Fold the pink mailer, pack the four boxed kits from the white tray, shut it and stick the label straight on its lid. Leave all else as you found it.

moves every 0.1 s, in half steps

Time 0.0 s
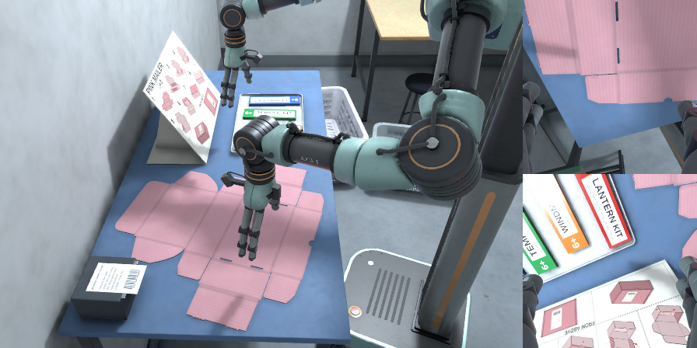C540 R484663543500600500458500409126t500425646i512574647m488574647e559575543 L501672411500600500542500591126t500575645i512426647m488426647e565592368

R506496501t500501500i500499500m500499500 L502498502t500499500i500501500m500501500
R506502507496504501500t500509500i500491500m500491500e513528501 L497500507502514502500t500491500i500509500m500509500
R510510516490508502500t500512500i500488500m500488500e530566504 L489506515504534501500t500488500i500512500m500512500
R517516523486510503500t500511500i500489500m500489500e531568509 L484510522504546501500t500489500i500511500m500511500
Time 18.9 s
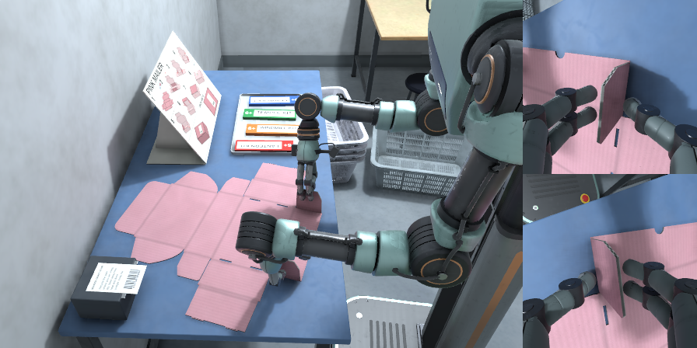C540 R532700468500588452464455418025t500478645i512520647m488520647e610646481 L513700408524589540476545414024t500522646i512480646m488480646e577646371

hold
R502498500
hold
Rt500505500i500495500m500495500 Lt500495500i500504500m500504500
hold
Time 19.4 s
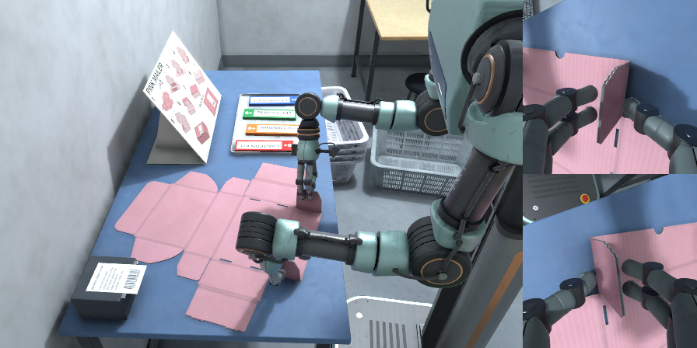C540 R532700468500588452464455418021t500480645i512518647m488518647e610646481 L513700408524589540476545414021t500519646i512481646m488481646e577646371

Rt500505500i500495500m500495500 Lt500495500i500504500m500504500
Rt500505500i500495500m500495500 Lt500495500i500504500m500504500
Rt500505500i500495500m500495500 Lt500495500i500504500m500504500
Rt500505500i500495500m500495500 Lt500495500i500504500m500504500
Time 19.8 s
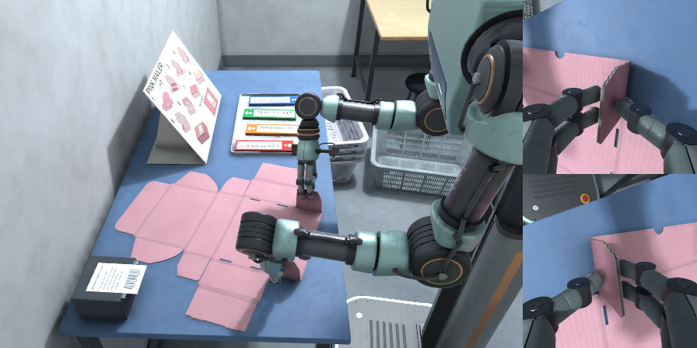C540 R532700468500588452464455418010t500486645i512513647m488513647e610646481 L513700408524589540476545414010t500513646i512486646m488486646e577646371

Rt500505500i500495500m500495500 Lt500495500i500504500m500504500
Rt500505500i500495500m500495500 Lt500495500i500504500m500504500
Rt500505500i500495500m500495500 Lt500495500i500504500m500504500
Rt500501500i500497500m500497500 Lt500495500i500504500m500505500
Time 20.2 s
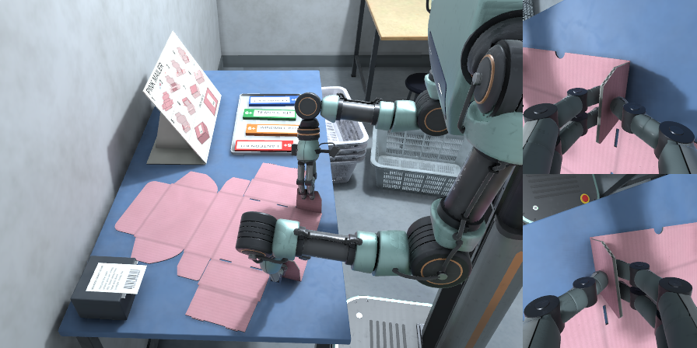C540 R532700468500588452464455418001t500490646i512508647m488509647e610646481 L513700408524589540476545414002t500509646i512490647m488490647e577646371

Rt500503498i500498498m500497498 Lt500499499i500501500m500501500
Rt500506496i500495497m500495497 Lt500496498i500503499m500503499
Rt500509496i500494497m500494497 L502498502t500493496i500505497m500505497
Ri500495498 Lt500491496i500506497m500506497
hold
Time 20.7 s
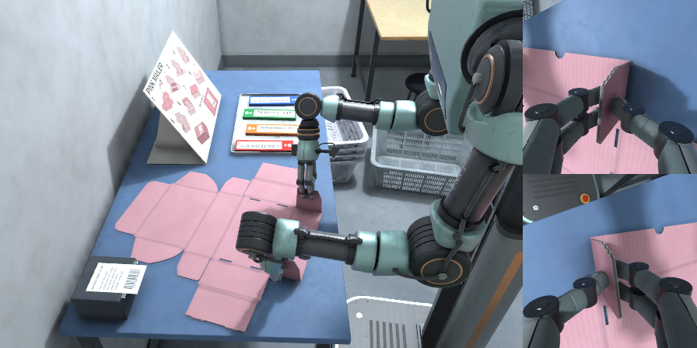C540 R532700468500588452464455418000t500491645i512507646m488508646e610646481 L513700408524589540476545414000t500508645i512491646m488491646e577646371

L502498500t500491496i500506498m500506498
R504498501 L506498501500498500500
R507498505500498500500 L513498501500496500500
R510500508500494500500 L521498503500494502500
